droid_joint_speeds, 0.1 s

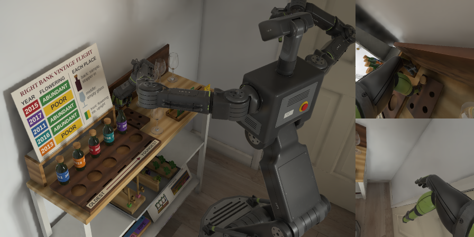R joints 102 78 -60 130 -96 105 -119, 365 -332 331, 0 0 -100, 96 -27 0, 96, tips 15 -12 123, 21 106 124, 4 106 125, -13 107 122, -28 104 102. L joints 88 47 -102 80 55 -92 112, 562 405 82, -1 3 -100, -23 -97 -3, 36, tips 15 -21 125, 24 -73 126, 7 -72 125, -10 -40 66, -22 -39 59. Torso joints 431. Base. Camera -748 1101 1256, 60 -47 -65, -59 -81 4

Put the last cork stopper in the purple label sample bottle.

[0.00, 0.00, 0.00, 0.00, 0.00, 0.00, 0.00, 0.00, 0.000, 0.000, 0.000, 0.000, 0.000, 0.000, 0.000, 0.000, 0.000, 0.000, 0.000, 0.000, 0.000, 0.000, 0.000, -0.09, -0.02, 0.00, -0.08, -0.04, 0.09, 0.01, 0.63, 0.000, 0.000, 0.000, 0.000, 0.000, 0.000, 0.000, 0.000, 0.000, 0.000, 0.000, 0.000, 0.000, 0.000, 0.000, 0.000, 0.000, 0.000, 0.00]
